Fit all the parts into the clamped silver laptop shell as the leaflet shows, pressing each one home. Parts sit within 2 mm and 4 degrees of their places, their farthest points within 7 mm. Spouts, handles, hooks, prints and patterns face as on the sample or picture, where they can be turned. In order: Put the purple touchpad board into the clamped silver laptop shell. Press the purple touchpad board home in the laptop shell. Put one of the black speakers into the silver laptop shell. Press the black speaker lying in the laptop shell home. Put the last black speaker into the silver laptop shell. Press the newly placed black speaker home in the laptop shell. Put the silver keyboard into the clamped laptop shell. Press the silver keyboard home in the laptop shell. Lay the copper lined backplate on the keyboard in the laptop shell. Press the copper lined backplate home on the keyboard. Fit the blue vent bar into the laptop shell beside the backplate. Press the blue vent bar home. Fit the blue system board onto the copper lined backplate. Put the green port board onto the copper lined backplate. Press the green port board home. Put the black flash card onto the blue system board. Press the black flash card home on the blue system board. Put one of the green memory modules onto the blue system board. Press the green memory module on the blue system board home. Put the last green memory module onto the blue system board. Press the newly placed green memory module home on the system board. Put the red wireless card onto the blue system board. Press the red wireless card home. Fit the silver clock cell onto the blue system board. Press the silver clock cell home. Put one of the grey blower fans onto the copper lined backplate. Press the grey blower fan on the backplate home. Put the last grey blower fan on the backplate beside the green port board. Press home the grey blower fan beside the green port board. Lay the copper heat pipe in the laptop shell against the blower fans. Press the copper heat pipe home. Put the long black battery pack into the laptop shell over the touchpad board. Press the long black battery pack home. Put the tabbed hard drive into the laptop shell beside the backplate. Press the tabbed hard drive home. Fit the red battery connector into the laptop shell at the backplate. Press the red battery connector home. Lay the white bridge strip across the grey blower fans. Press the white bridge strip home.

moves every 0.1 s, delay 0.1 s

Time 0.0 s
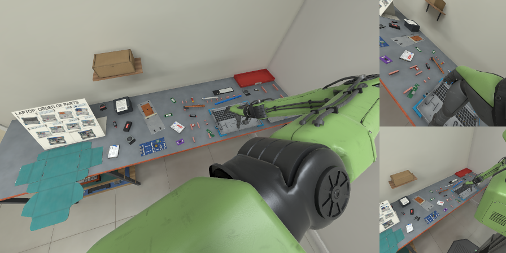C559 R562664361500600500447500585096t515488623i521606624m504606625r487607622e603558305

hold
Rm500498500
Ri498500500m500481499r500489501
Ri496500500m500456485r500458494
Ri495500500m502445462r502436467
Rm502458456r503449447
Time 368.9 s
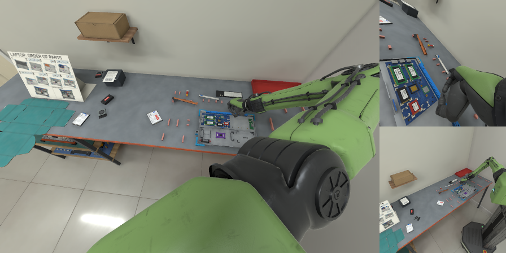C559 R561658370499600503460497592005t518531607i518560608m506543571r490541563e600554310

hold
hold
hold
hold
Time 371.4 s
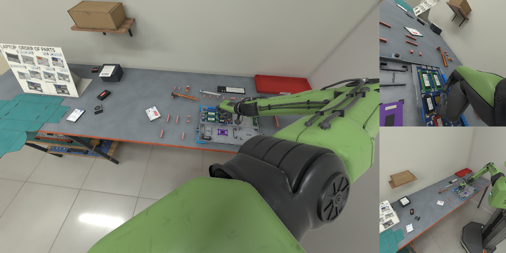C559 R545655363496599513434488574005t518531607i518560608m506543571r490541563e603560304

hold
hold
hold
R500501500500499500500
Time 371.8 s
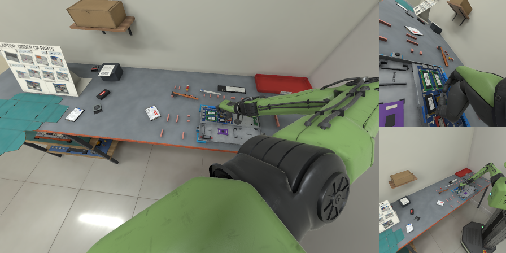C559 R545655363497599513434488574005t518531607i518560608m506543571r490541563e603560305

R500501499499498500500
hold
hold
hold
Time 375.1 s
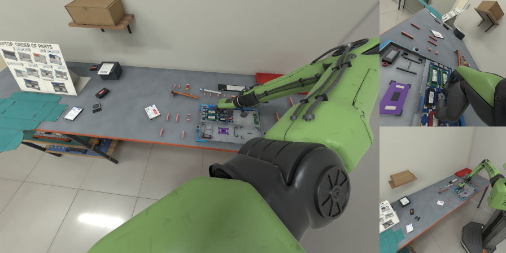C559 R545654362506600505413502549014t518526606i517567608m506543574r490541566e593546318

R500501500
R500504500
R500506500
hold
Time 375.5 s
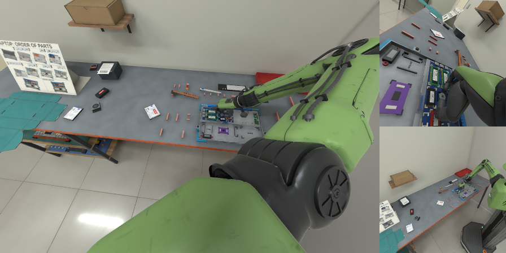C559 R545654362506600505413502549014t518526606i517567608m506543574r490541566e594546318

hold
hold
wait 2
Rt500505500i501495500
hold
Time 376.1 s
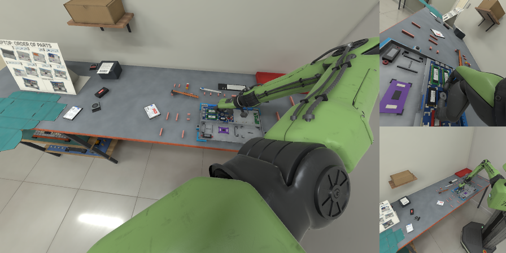C559 R545654362506600505413502549013t518527606i518566608m506543574r490541566e593546318

Ri500495500
Rt500502500i500495500
Rt500502500i500495500
Rt500502500i501495500
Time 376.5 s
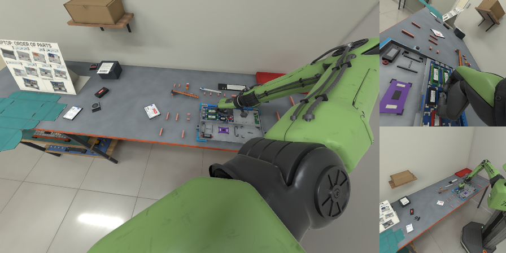C559 R545654362506600505413502549006t518531607i518561608m506543574r490541566e594546318

Rt500499499i500499499
Ri500499499m500500499r500500499
Rt500500499m500500498r500500498
Rt500501500i500498500
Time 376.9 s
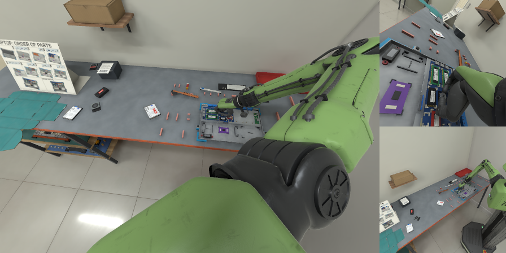C559 R545654362506600505413502549006t518531606i518560608m506543573r490541565e593546318

Ri500498500m500501498r500500498
hold
Rt500501500i500499500
Ri500499500
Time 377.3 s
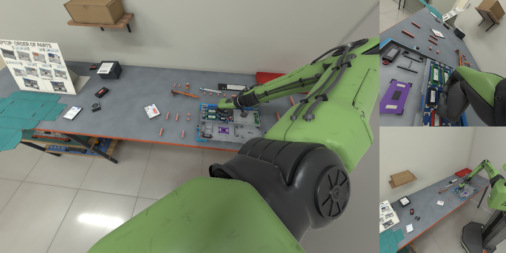C559 R545654362506600505413502549004t518532606i518558607m506544571r490541563e594546318

R500498500
R500496500
Rt500501500i500499500
Rt500501500i500499500
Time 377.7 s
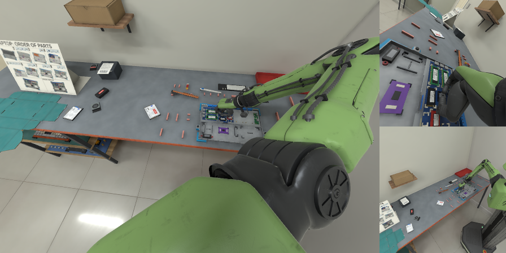C559 R545654362506600505413502549003t518533606i518557608m506544571r490541563e593546318

Rt500503500i500497500m500500503r500500503
Rt500505500i501495500
hold
Rt500504500i500496500
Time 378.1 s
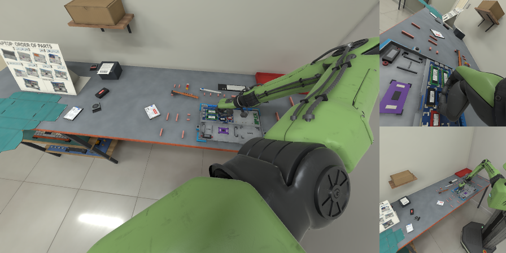C559 R545654362506600505413502549000t518537606i519553608m506544574r490541566e593546318

Rt500496500i499508500m500500501
Rt500491500i498512500
hold
Rt500495500
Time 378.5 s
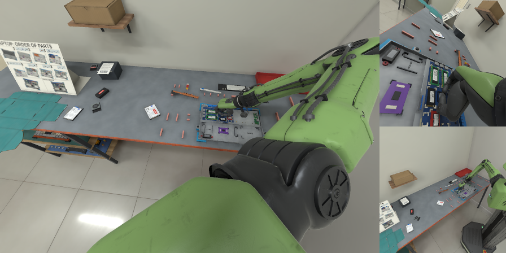C559 R545654362506600505413502549008t517531606i518563608m506544574r490541566e593546318

hold
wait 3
R500499500501497500500t500505500i501495500
R500499500503493500500
R501499499505490501500i501495500
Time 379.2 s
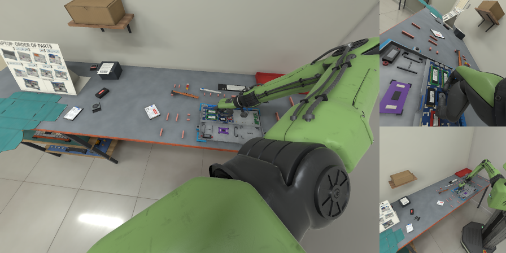C559 R545654363506600506412502547007t518531606i518562608m506544574r490541566e594547318

R501499499507488502500t500502500i500495500
R501498499508487502500i500495500
R500498500508486502500t500502500i500495500
R500498500508487502500t500503500i501495500
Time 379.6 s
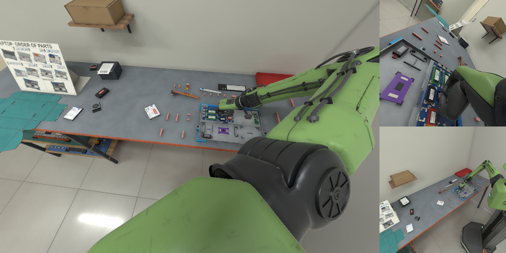C559 R545653363501599517405496531000t518535606i519556608m506544574r490541566e597550314

R500498500508487502500t500503500i501496500
R500498500508489502500t500503500
R500499499506492502500t500503500
Rt500504500
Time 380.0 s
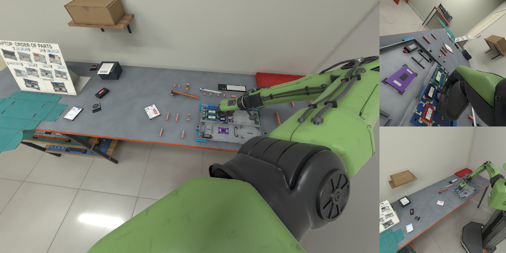C559 R545652363495596527401491514000t518538607i520552608m506544574r490541566e600553311

R499499500501499500500t500505500
Rt500502498i500497498
Rt501503497i501495497m500500497r500500497
R500500500t500501498i500496498
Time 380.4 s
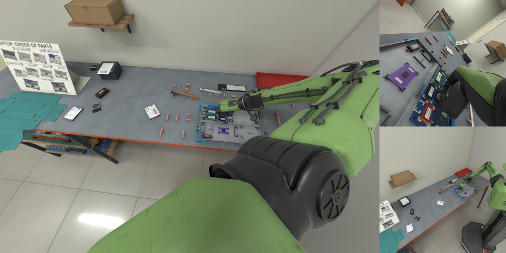C559 R545652363494596529401490512000t517540607i519552608m506544574r490541566e600553311

R500503500m500500497r500500497
R500506500t500502499m500500497r500500497
R500506500m500500497
R500503500
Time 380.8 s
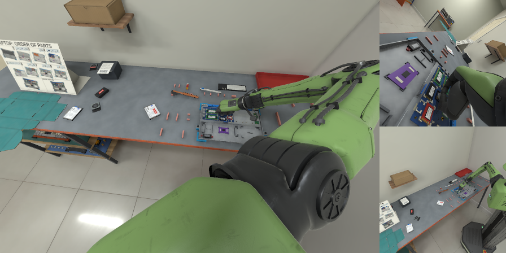C559 R545652363494596529401490512000t517539606i519551608m507544570r490541562e600554311

hold
Ri500498499m500500499r500501500
hold
hold
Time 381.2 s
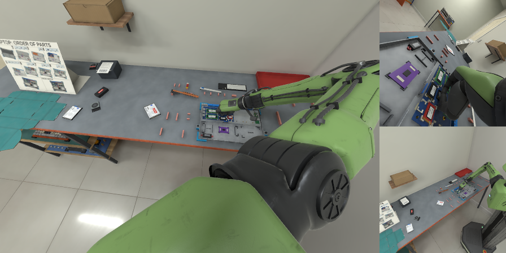C559 R545652363494596529401490512000t517539606i519551608m507544569r490541561e600553311

R500500500497504501500t500502499i500499499
R500500500494509502500
R500500501492512502500
R500500501492512502500
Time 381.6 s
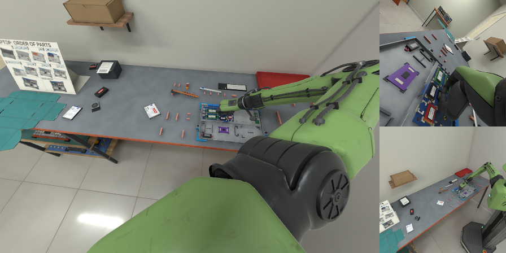C559 R545652363494597525402489518000t517539606i519551608m507544568r490542561e600553311

R500500501492511502500
R500500501492511502500
R500500501493512503500
R500500501493512504500t501501499
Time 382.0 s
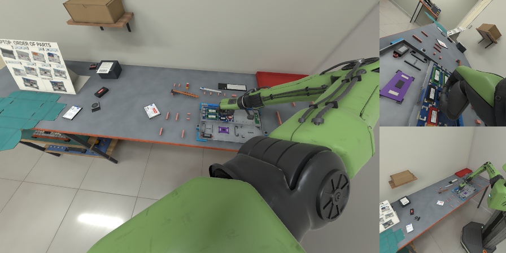C559 R545652363495599514408490537000t517540606i519551608m507544568r490542561e599552312

R500500500493512504500
R501500501493512504500
R500501500493511504500i501499499
R500500500493511505500
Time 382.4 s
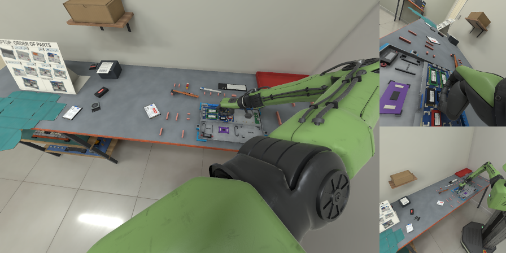C559 R545653363490599505416489553000t518539606i519551608m507544568r490542561e600553311

R501500500493512505500t500502499
R501500501493512505500
R501500500494511506500i500498499
R501500500494511506500
